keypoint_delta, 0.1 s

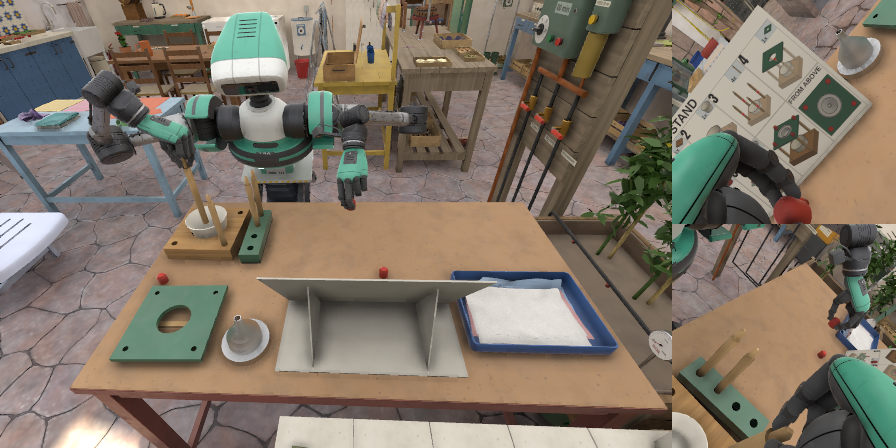R -407 386 739, -1 100 0, 99 1 16, 0, tips 15 35 124, 16 57 125, 6 44 66, -10 42 59, -22 41 53. L 21 495 696, 11 99 -13, 22 10 97, 17, tips 15 -29 124, 24 -60 125, 6 -61 125, -10 -43 56, -22 -42 51. Base. Camera 696, -2 63 77, 100 3 0

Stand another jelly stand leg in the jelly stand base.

R471501495503499501494499500t500505499i501495498m500500499r500500500l500500500 L500500500497499486503502514t502479493i498509497m500510496r500500500l500500500 B500500500
